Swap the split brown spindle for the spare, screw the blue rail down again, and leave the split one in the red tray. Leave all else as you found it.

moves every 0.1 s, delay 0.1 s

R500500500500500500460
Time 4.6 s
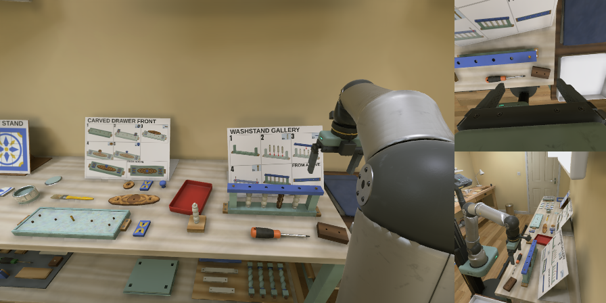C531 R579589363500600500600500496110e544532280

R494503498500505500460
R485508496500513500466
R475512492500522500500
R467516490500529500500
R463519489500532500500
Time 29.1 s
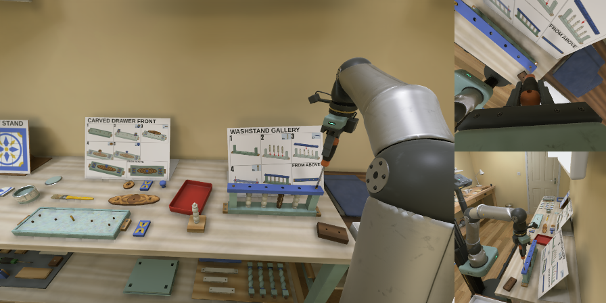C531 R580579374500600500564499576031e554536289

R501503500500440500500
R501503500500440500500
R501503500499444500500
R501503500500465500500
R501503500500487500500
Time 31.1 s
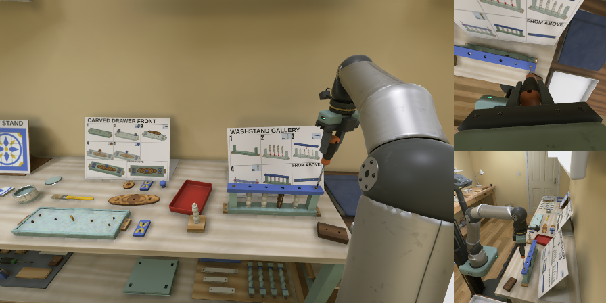C531 R580577375500600500599500514031e552536290

R500500501500558500500
R500500501500558500500
R501500500500559500500
R501500500500559500500
R500500500500558500500
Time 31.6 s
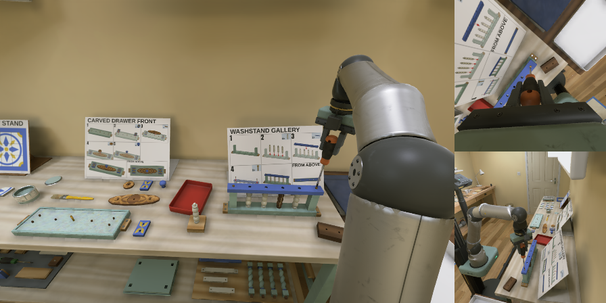C531 R580577375500600500555500417031e549536291

R500500499500558500500
R500499499500558500500
R500499500500558500500
R501501500500559500500
R500504500500559500500
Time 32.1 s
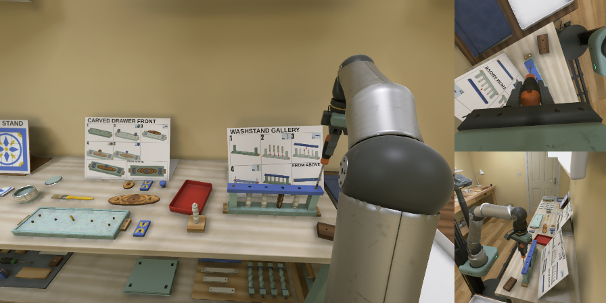C531 R580577375500600500449500414031e546537293

R500506500500550500500
R500505500500508500500
R500503500500465500500
R500503500500445500500
R500503501500440500500
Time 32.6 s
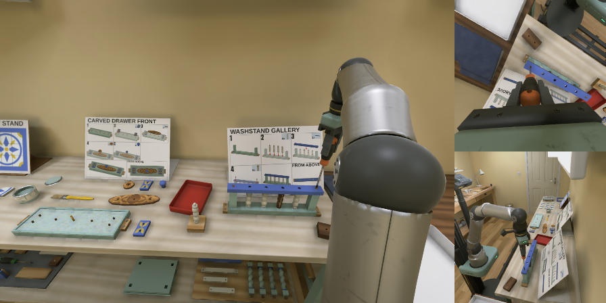C531 R580579375500600500420500439031e545536293

R500503501500440500500
R500503501499440500500
R500503501500440500500
R500503500500441500500
R500503500500440500500
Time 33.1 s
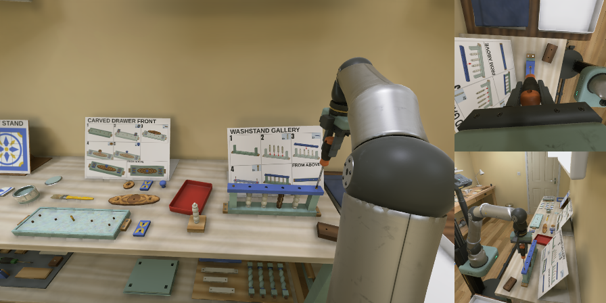C531 R580578375500600500520500402031e548536291

R500503501499440500500
R500503501499440500500
R499503500500440500500
R500503500500440500500
R500503500499440500500e509500498
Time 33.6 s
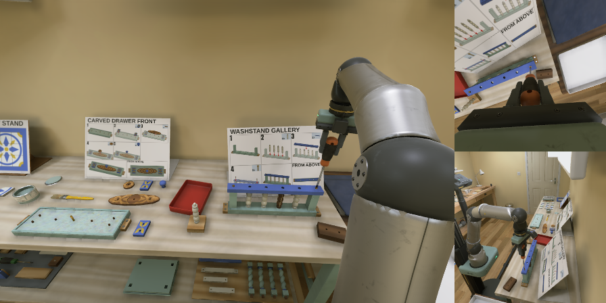C531 R580578375500600501599500486031e551536290

R500503500499440500500
R500503500500440501500
R500503500500440500500
R500503500499440500500
R500503500500441500500
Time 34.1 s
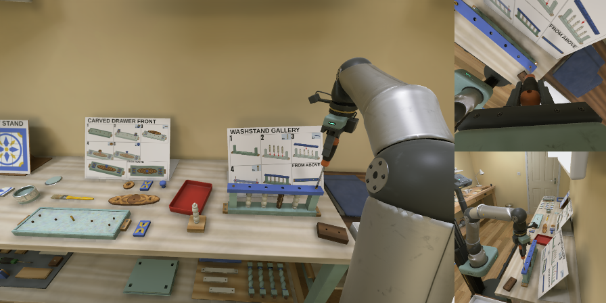C531 R580579374500600500564499577031e554536289

R501503500500440500500
R501503500500440500500
R501503501499444500500
R500503500499465500500
R500503500500487500500
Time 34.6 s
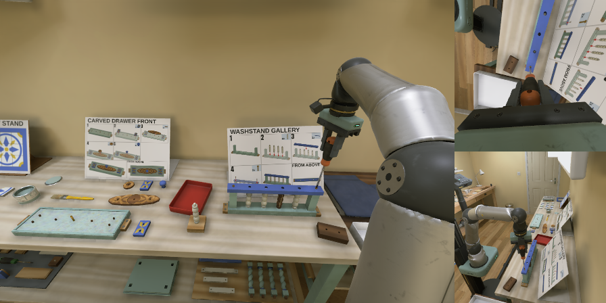C531 R580579374500600500461500592031e557536288

hold
hold
R501499500
R501496500500503501500
R500495500500524500500
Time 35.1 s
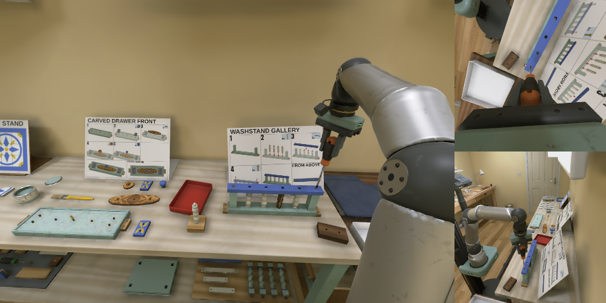C531 R580578374500600500451500587031e557536288

R499497500500547500500
R499498500500557500500
R500499500500558500500
R499500500500558500500
R499500500499558500500
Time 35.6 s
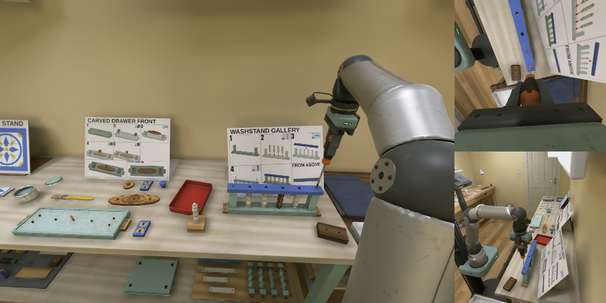C531 R580577374500600500530500595031e555536289

R500500501500558500500
R500500501500558500500
R500500500500558500500
R500500500500559500500
R500500500500559500500
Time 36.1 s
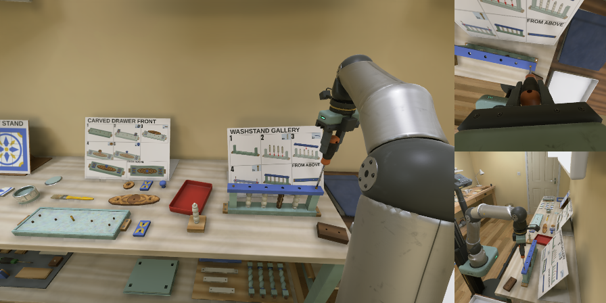C531 R580577375500600500599500514031e552536290

R501500500500558500500
R501500501500558500500
R500500501500559500500
R500500500500559500500
R500499500501558500500
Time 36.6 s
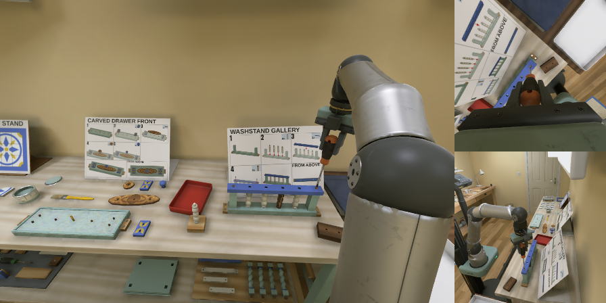C531 R580577375500600500555500417031e549537292

R500499500501558500500
R500500499500558500500
R501500499500558500500
R501500500500559500500
R500503500500559500500
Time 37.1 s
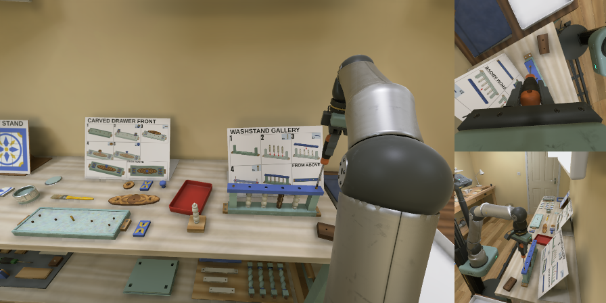C531 R580577375500600500449500414031e546537292

R500507500500550500500
R500505500500508500500
R500503500500464500500
R500503500500445500500
R500503500500441500500
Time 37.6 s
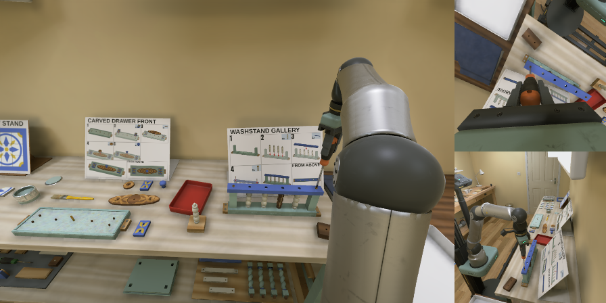C531 R580579375500600500428500431031e546536292

R500503501499440500500
R500503501499440500500
R500503501500440500500
R500503500500440500500
R499503501500440500500
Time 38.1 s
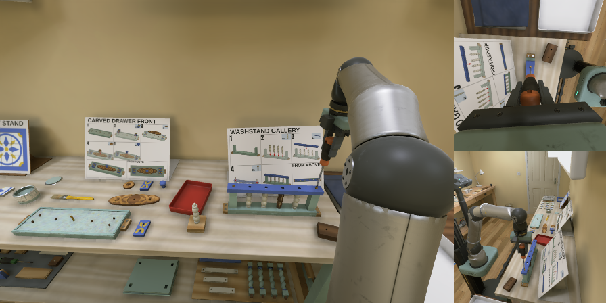C531 R580578375500600500520500402031e548536291

R499503501499440500500
R500503500499440500500
R500503500500440501500
R500503500500440501500
R499503500499440500500e509501498
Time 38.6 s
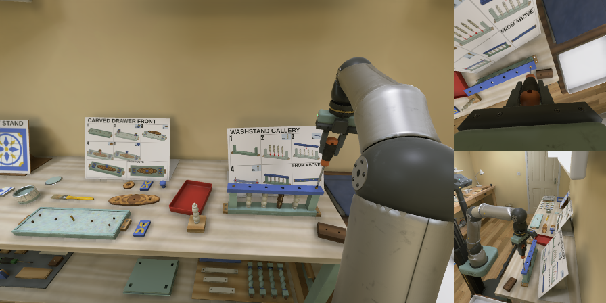C531 R580578375500600501597500476031e550536290

R499503500499441500500
R500503500500441501500
R500503500499440501500
R500503500499439500500
R500503500500440500500
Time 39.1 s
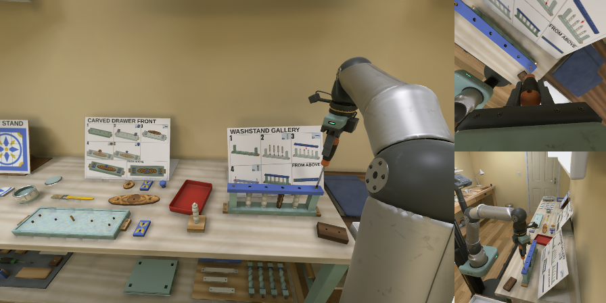C531 R580578374501600500565499576031e554536289

R500503500500440501500
R501503500499440501500
R500503500499444500500
R500503500500465500500
hold
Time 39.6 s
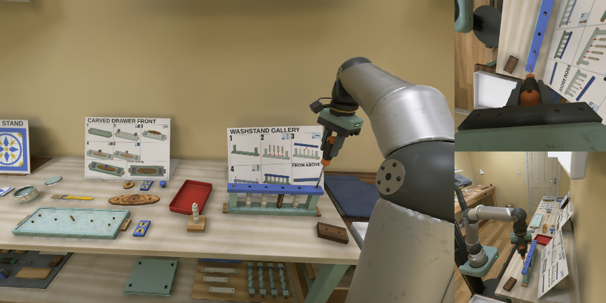C531 R580578374501600500461500592031e557536288

R500503500499497501500
hold
hold
R500499500
R500496500500503500500
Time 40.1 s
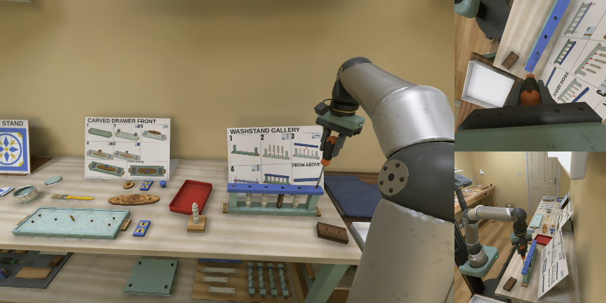C531 R580578374500600501451500587031e557536288

R500495500500524500500
R499496500500547500500
R499499500500556500500
R500500499500558500500
R500500500500559500500
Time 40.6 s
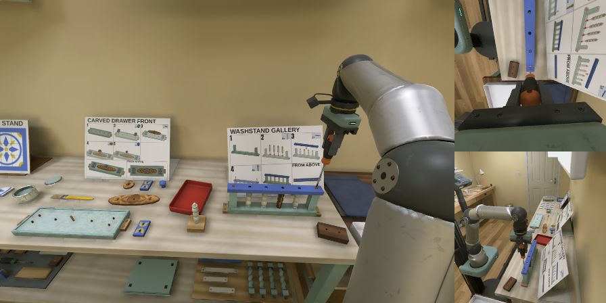C531 R580577374500600500508500600031e555536289

R500500501500558500500
R499499500500558500500
R499499500500558500500
R500500501500558500500
R500501501500559500500
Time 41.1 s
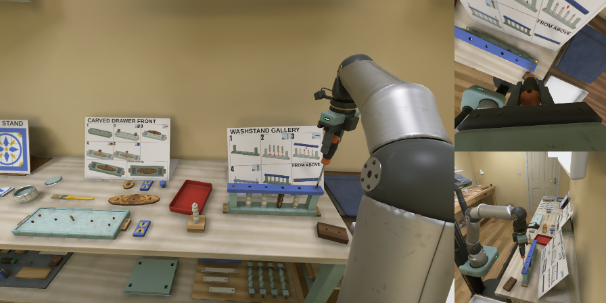C531 R579577374500600500593500536031e552536290

R500500500500559501500
R500500500500558500500
R501500500500558500500
R500500501500558500500
R500499500500559500500
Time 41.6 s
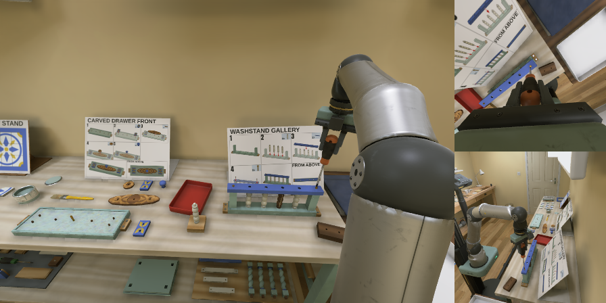C531 R580577375500600500565500424031e549536292

R500500500500559500500
R501500500500558500500
R501500500500558500500
R500499500500558500500
R500500500500558500500
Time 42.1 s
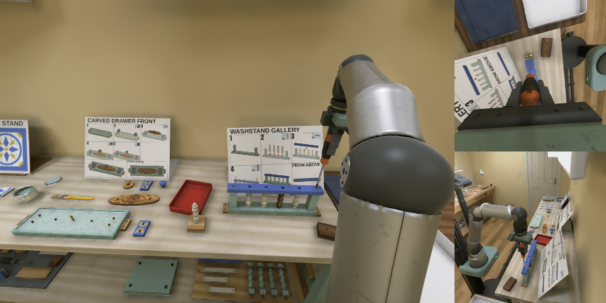C531 R580577375500600500459500409031e546537293

R500504500500559500500
R500507499500551499500
R500505500500509499500
R500503500500464500500
R500503501500444501500
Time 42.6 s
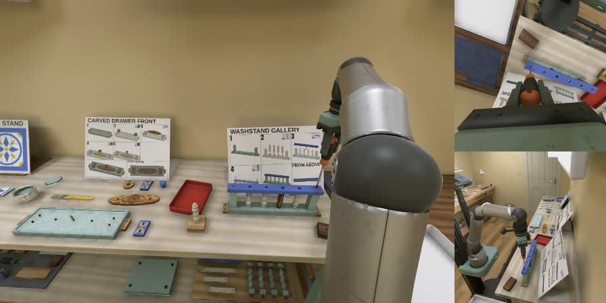C531 R580578375501600500410501456031e545537293

R500503500500441501500
R499503501500440500500
R499503501500440500500
R500503501500440501500
R500503500500440501500
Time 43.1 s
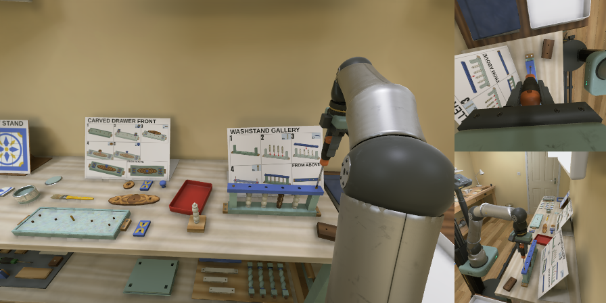C531 R580578375501600500498500400031e547536292

R499503500500440500500
R499503500499440500500
R500503501499440501500
R500503500499440501500
R499503500500440500500
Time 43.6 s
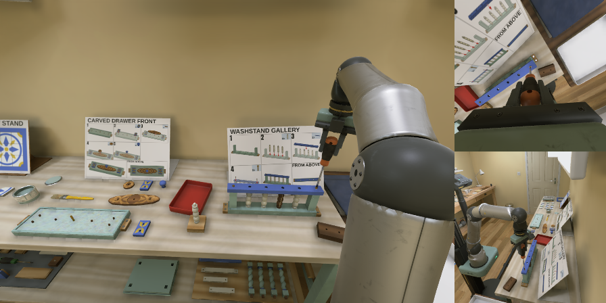C531 R580578375500600500589500455031e550536291

R499503500500440500500
R500503500499440500500
R500503500499441501500
R500503500499440501500e510501497
R500503500499440500500
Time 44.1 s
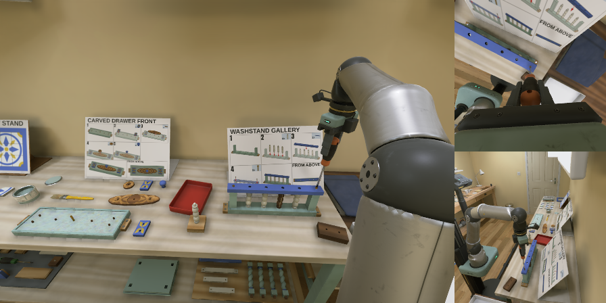C531 R580578374500600500580499560031e552536289

R501503499499440501500
R501503499500440501500
R500503500500440500500
R500503500499444500500
R500503501499465500500
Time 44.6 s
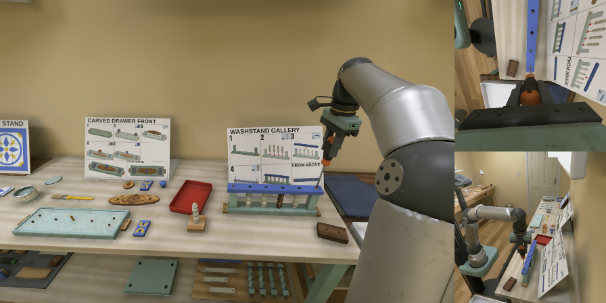C531 R580578374500600501480499598031e556536288

hold
R500503500
hold
R500502500
R500499500
R500496500500502500500
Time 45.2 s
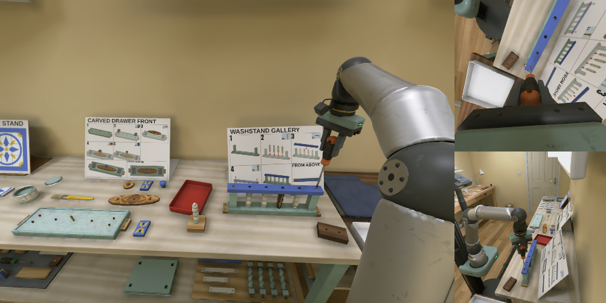C531 R580578374500600500452500588031e557536288

R500495500500519500500
R500497500500537500500
R500499500500545500500
R500499499500546500500
R499499500500546500500
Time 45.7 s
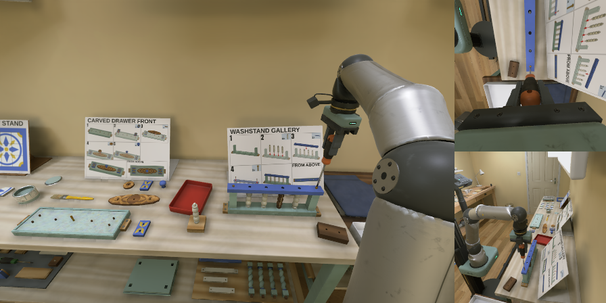C531 R580577374500600500506500600031e556536289

R500500500500547500500
R500500500500547500500
R500500500500546500500
R499504501500547500500
R499507500500540500500
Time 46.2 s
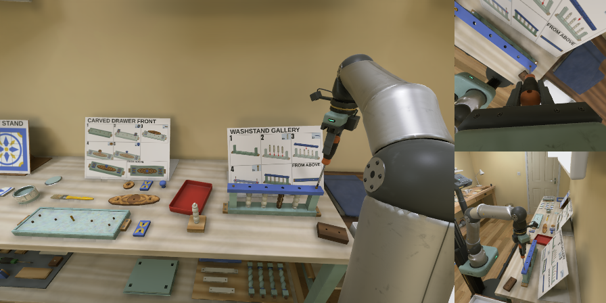C531 R580577374500600500582500558031e553536290

R500505500500502500500
R500503500499462501500
R501503500499444501500
R500503499500440501500
R500503500500440500500
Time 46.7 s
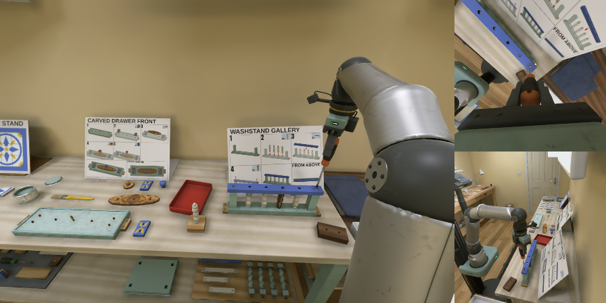C531 R580578374500600501555499583031e554536289

R500503500499440500500
R501503500499441500500
R501503500499445501500
R500503500499465501500
R500503500499487500500
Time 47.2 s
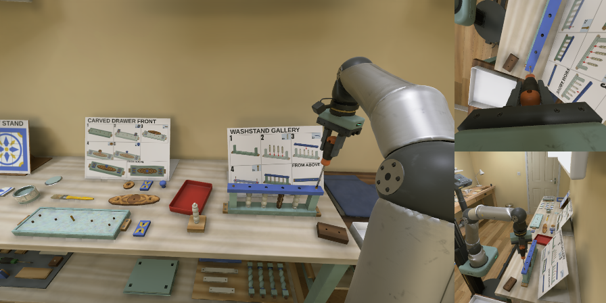C531 R580578374500600500456500590031e556536288

hold
hold
R500499500
R500496500500503500500
R500495500500524500500
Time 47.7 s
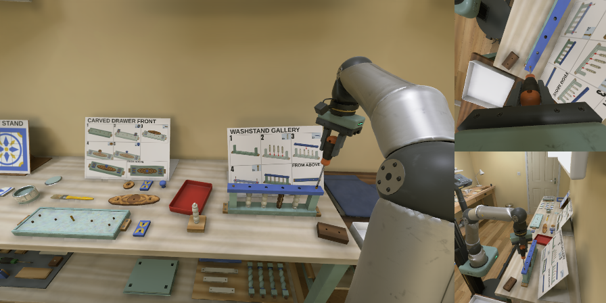C531 R580578374500600500453500588031e557537288

R499497499500547500500
R500499500500556500500
R500499500500558500500
R500500500500559500500
R500500500500558500500
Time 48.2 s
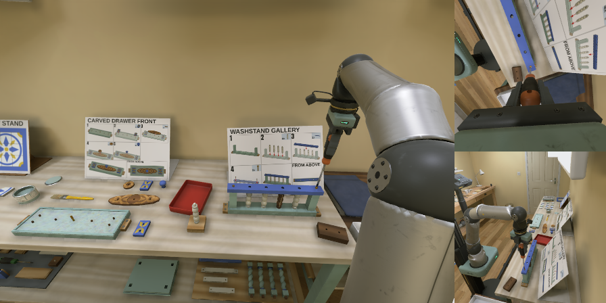C531 R580577374500600500541500591031e555536289

R499500500500558500500
R499500501500558500500
R500500501500558500500
R500500500500558500500
R500500500500559500500
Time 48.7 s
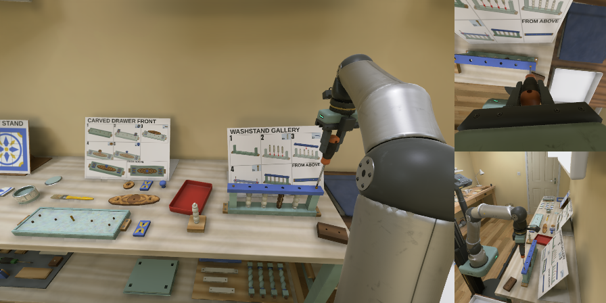C531 R580577375500600500600500503031e552536290

R500500500500559500500
R500500500500558500500
R501500500500558500500
R501499500500559500500
R500500501501559500500
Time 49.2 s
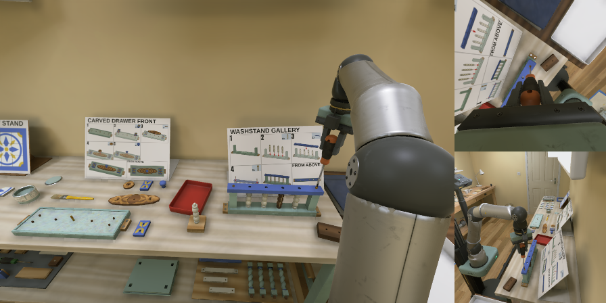C531 R580577375500600500546500411031e549536292

R500500500501558500500
R501499499500558500500
R501499500500558500500
R500501500500558500500
R500504500500559500500
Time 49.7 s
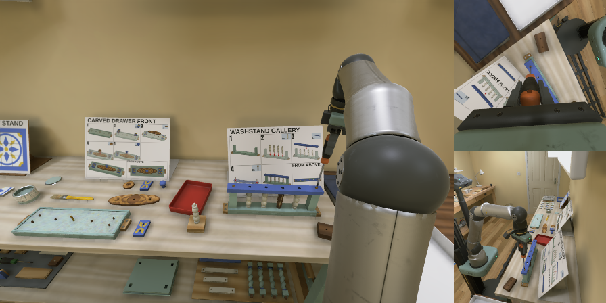C531 R580577375500600500440500420031e546537293

R500506500500551500500
R500505500500510500500
R500503500500468500500
R500503501500449500500
R500503501500445500500
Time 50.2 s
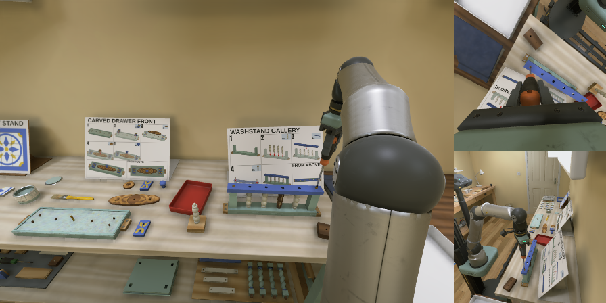C531 R580578375500600500425500434031e545537293

R500503501500444500500
R500503501500444500500
R499503500500445500500
R499503500500445500500
R500503500499444500500
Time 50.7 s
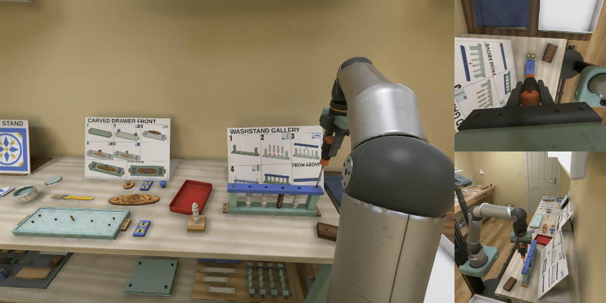C531 R580578375500600501519501402031e547536292

R500503501499444500500
R500503500499445500500
R500503500499445500500
R500503500499445500500e509500498
R500503500499444500500
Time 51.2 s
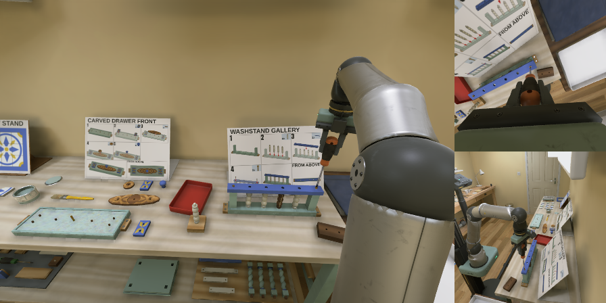C531 R580578375501600500594500467031e550536291

R500503500500444501500
R500503500500445500500
R500503500499445500500
R500503500499444500500
R501503500499444501500
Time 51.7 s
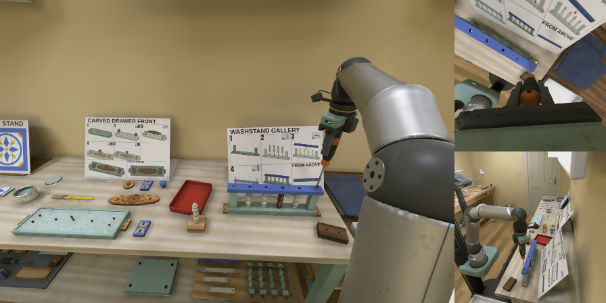C531 R580578374501600500576499564031e553536289

R501503500500444501500
R500503500500445500500
R500503500500445500500
R500503500499444500500
R501503500499444500500
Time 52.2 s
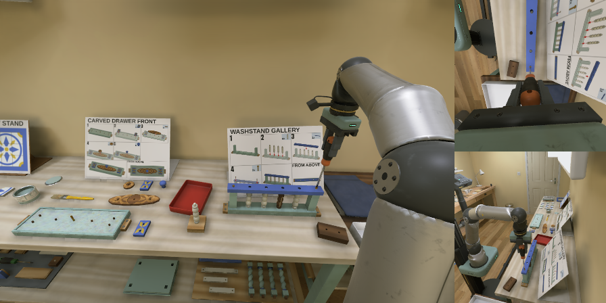C531 R580578374500600500483500599031e556536288

R500503500500444500500
R501503500500448500500
R500503501500468500500
hold
R500503500500497501500
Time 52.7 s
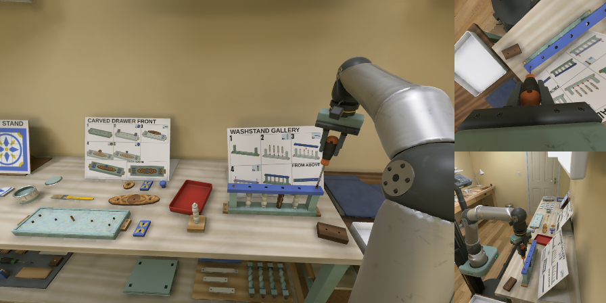C531 R580578374501600500418500557031e558537288

hold
hold
R500496501
R499491501499502500500
R495489500500513500500
